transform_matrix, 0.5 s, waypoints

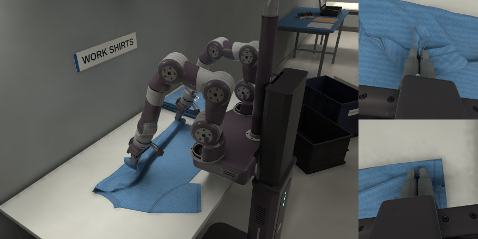R 469 -210 65, 44 1 -90, 0 -100 -1, 7. L 385 252 104, 43 0 -90, 1 -100 0, 7. Base. Camera -377 989 904, 50 -71 -50, -83 -55 -4
right matrix: 0.897 -0.003 0.443 0.469 -0.009 -1.000 0.011 -0.210 0.443 -0.014 -0.897 0.065; gripper: 0.007
left matrix: 0.902 0.006 0.431 0.385 0.005 -1.000 0.003 0.252 0.431 0.000 -0.902 0.104; gripper: 0.007
base: 0.000 0.000 0.000

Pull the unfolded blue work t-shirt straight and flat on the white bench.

right matrix: 0.897 -0.003 0.443 0.516 -0.009 -1.000 0.010 -0.209 0.443 -0.013 -0.897 0.094; gripper: 0.004
left matrix: 0.903 0.005 0.430 0.485 0.004 -1.000 0.003 0.254 0.430 -0.001 -0.903 0.167
